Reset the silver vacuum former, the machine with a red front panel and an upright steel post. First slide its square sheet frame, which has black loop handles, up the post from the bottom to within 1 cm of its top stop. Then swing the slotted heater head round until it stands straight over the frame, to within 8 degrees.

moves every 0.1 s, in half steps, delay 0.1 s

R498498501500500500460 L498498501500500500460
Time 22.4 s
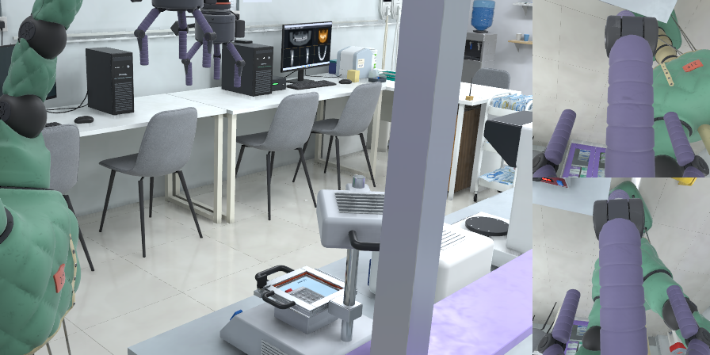C518 R469542529500600500498500400102e385501512 L479562606500600500498500400102e400501644

R501498498500496500460 L500502500500500500460
R508500494498492499460 L504510499500502500460
R521502483495482496500 L513528498
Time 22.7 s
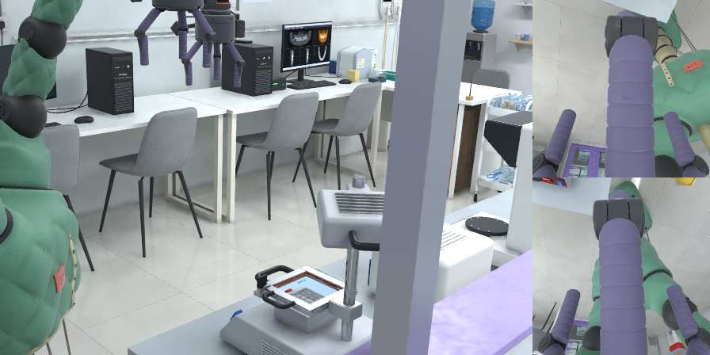C518 R469542529500600500498500400102e386501512 L479563606500600500498500400102e400501644

R536506475493472496500 L526548495499506498500
R549510466491462493500 L535568493499506498460
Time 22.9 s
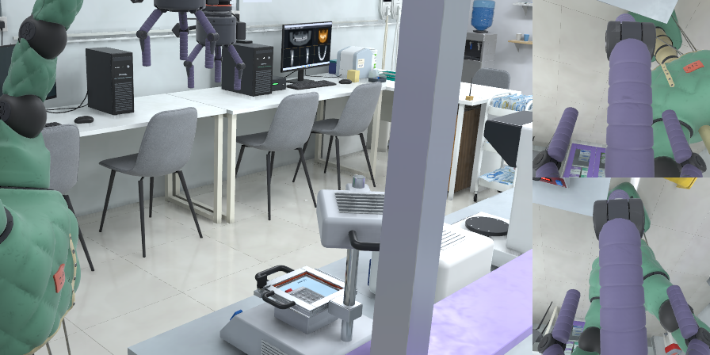C518 R470542528500600499502499400102e387501513 L480564606500600500497500400092e401502643

R556514464489456495500 L542582491499508498500
R557514460490454493460 L545590490499508498500
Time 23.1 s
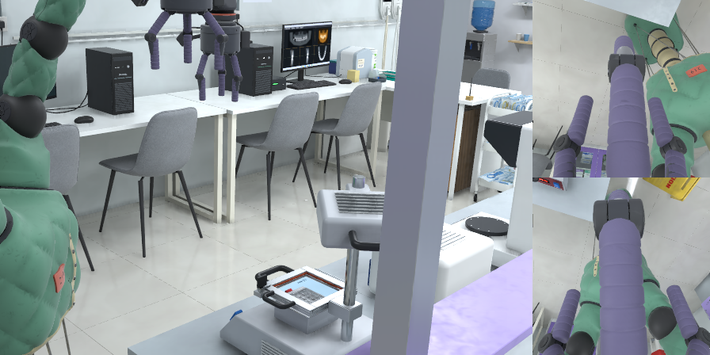C518 R474543526502600497512497401100e389502513 L483570605500600500495500400062e403503642

R557516462490454493465 L545594490497510497500
R557516462490454493500 L544594492497510495500
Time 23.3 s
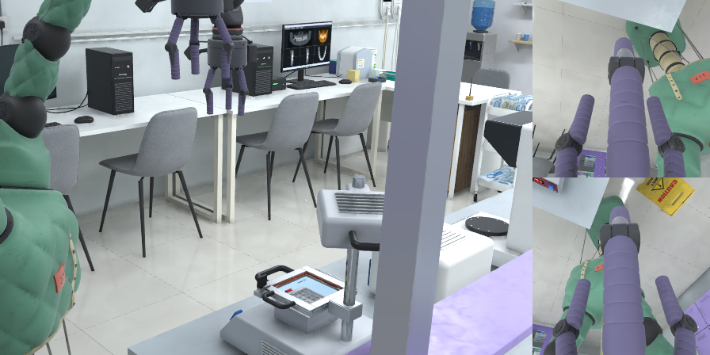C518 R479544522504600495525494403068e392502513 L487577604500600499493499400062e407505641

R557518462490454493500 L542594491497510495500
R559518463488454492500 L540596491497510495500
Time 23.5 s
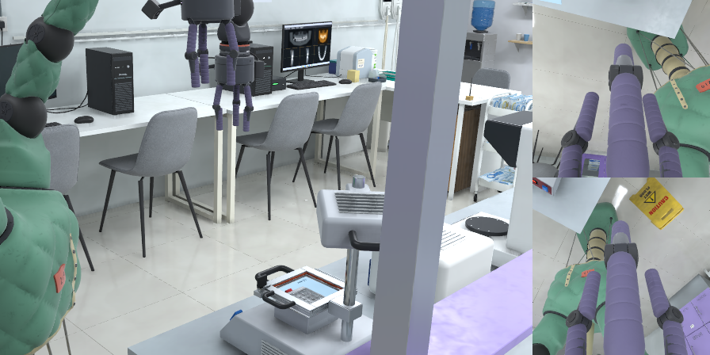C518 R484546519506600493537491408052e395503513 L491585603501600498490499400052e412507640

R559518463488454492500 L538596490497508497500
R558520465487454494500 L536598490499508498500
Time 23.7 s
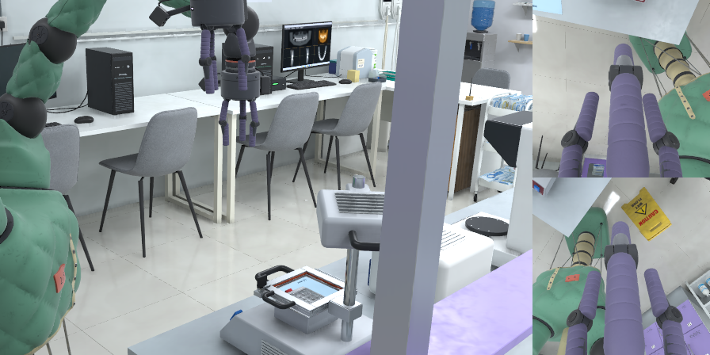C518 R489548516509599491549487414052e398504513 L495593602502600498487498401052e416509639

R558520465490454493500 L536598491499508496500
R557524466490454493500 L534600491499510496500
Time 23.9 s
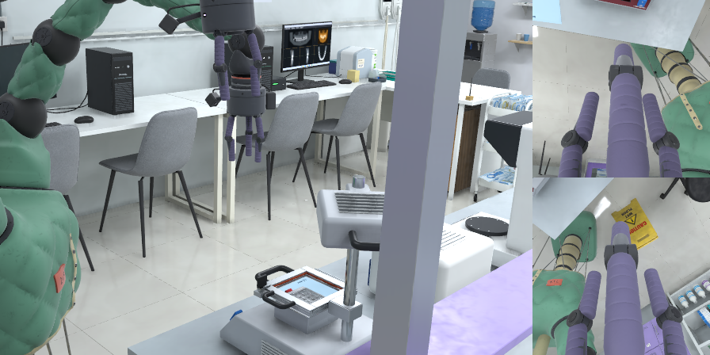C518 R494549513512599489560484421052e401506513 L498602601502600497485497401052e420513638

R557524466490454493500 L531600492497510495500
R557526466490454493500 L527600493497510495500
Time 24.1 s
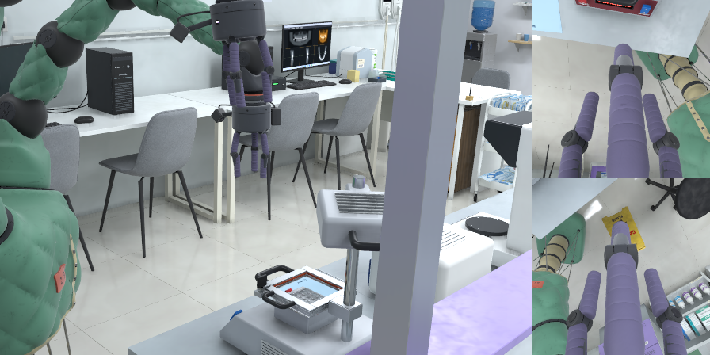C518 R500552510515598488569481431052e403507513 L501610600503600497482498402052e425516636

R557526468490454493500 L525602493497510495500
R556528470488454492500 L523602492497508497500
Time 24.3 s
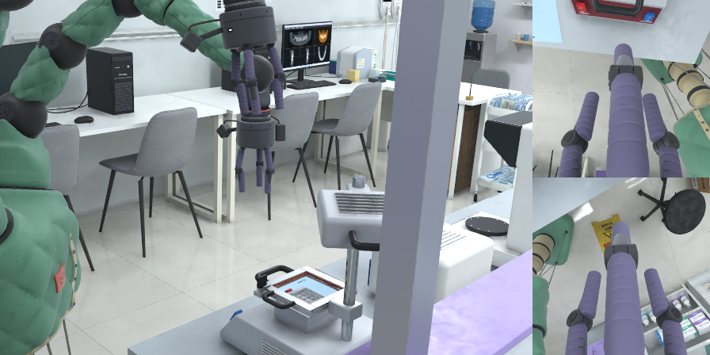C518 R504554507518597487578478441052e406508512 L504619600504600496479497402052e429520636

R554530470488452492500 L519602493497508497500
R554534472488452492500 L514600494499508498500
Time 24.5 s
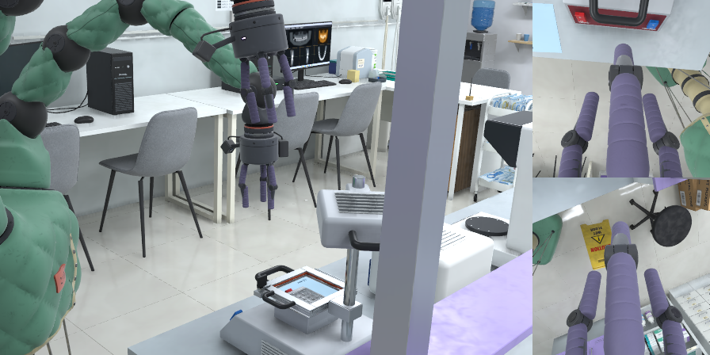C518 R509556504522597487584475452052e409510512 L506627599505600495477496403052e433524635

R554534472490454493500 L510592495499508496500
R553536476490454493500 L507576496499506496500
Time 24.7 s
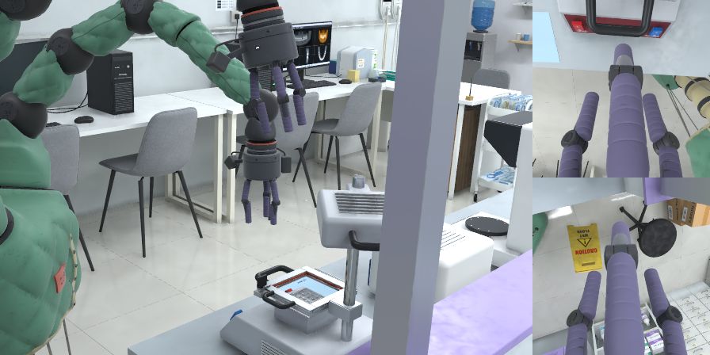C518 R514559501525596487589472465052e411512511 L507636598505600494475496403052e437529634

R553538476490454493500 L503554497499504498500
R552540479490454493500 L500532500
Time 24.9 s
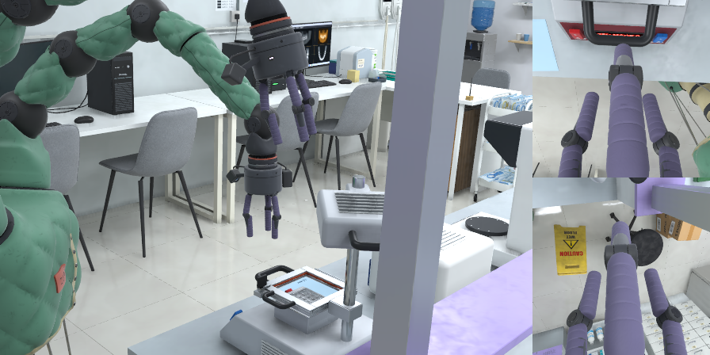C518 R519563499529595488593469478052e414514510 L508643598506600494473496404052e439532633

R550542479490454493500
R549546483490454493500
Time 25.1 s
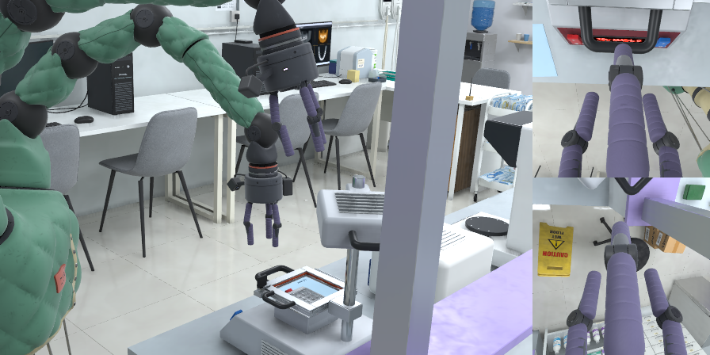C518 R524566497532594489594467492052e416516509 L509647597506600494472496404052e441534633

R546548484490454493500 L498498501
R546550486490454493500
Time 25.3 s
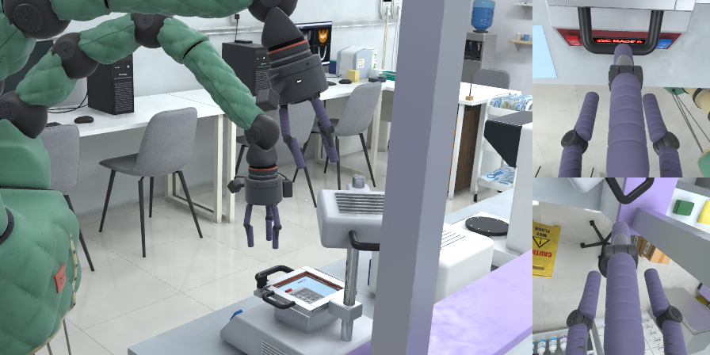C518 R528570495534593491594466505052e419518508 L509648597506600494472496404052e441535633

R543552487490454493500
R540554491490454493500
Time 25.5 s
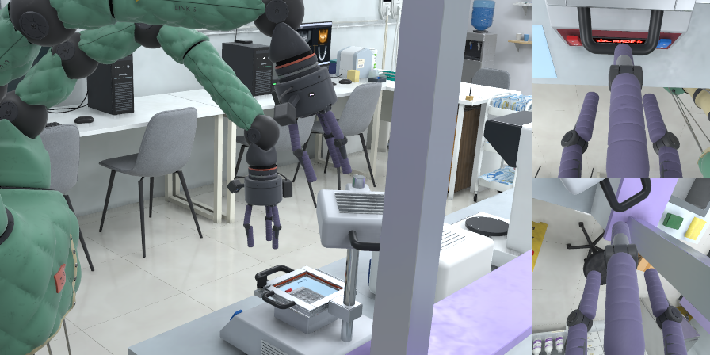C518 R532575494537593493592465519052e422521508 L509648597506600494472496404052e441535633

R537554494490456493500
R530550498491464493500
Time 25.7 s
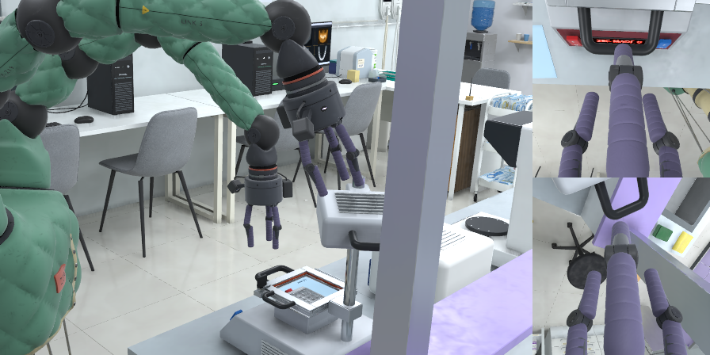C518 R536579492539592496588464532052e424523507 L509648597506600494472496404052e441535633

R523544500493476496500
R515530500497488497500
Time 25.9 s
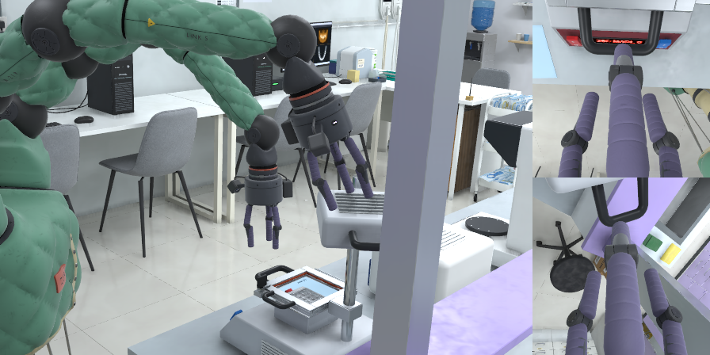C518 R539584492541591498583464543052e426526506 L509648597506600494472496404052e441535633

R508516502
hold
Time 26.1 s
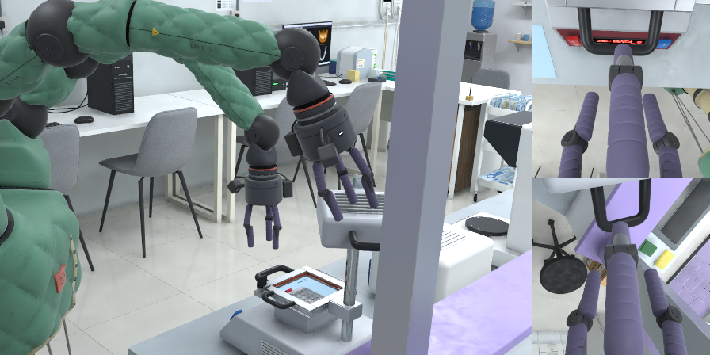C518 R541588492542591499580464547052e428528505 L509648597506600494472496404052e441535633

R497498503
hold
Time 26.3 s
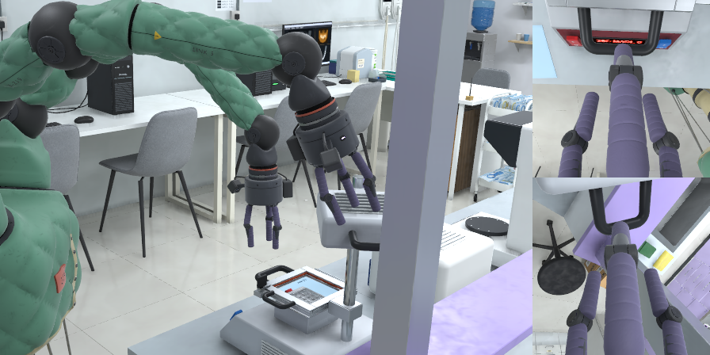C518 R541588492542591499580463548052e428528505 L509648597506600494472496404052e441535633

hold
hold
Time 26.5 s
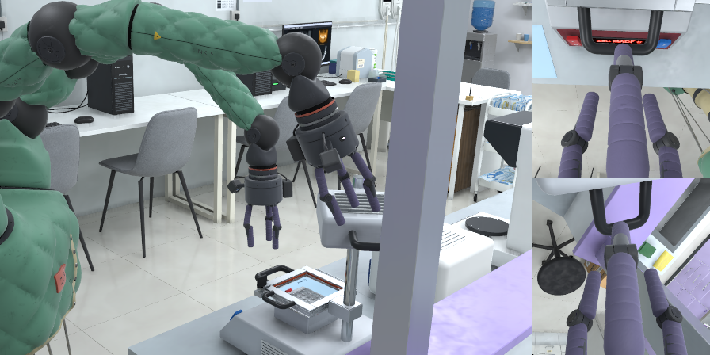C518 R541589492542591499580463548052e428528505 L509648597506600494472496404052e441535633

hold
R495494503 L497496503
R495492505 L495494503
hold
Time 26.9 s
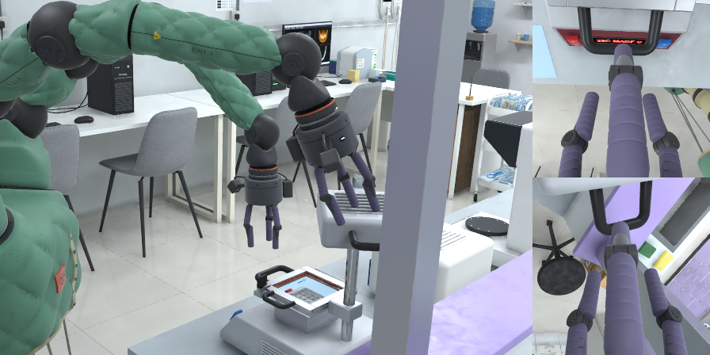C518 R541588492542591499580463548052e428528505 L509648597506600494472496404052e441535633

L495496503
hold
